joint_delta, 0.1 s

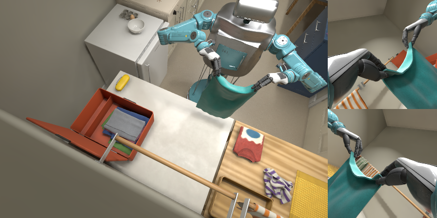R joints 90 42 -51 117 59 -48 35, 517 -40 508, 51 54 -67, 46 49 74, 0, tips 20 45 125, 21 59 126, 5 49 125. L joints 79 60 -37 119 80 -44 17, 511 162 507, 54 -51 -67, -48 46 -75, 0, tips 16 -40 125, 22 -50 126, 3 -49 124. Torso joints 317. Base. Camera 1129 -52 1278, -38 -17 -91, -44 90 2

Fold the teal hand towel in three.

R500500500500500499500500t500533484i499478490m500492496 L500500500500500500501500t503468485i497520490m501509495 B500500500
